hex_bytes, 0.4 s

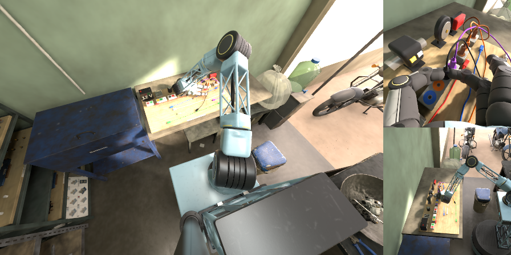R 56 795 901, 54 51 67, 81 -8 -59, 5, tips 0 -17 157, 30 94 177, 0 11 160, -30 95 176. Camera 850, 0 86 51, 100 0 0

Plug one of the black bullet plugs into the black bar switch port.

8178117F18167FD831FFF8007E481480083B7E280082F82980083E7DA
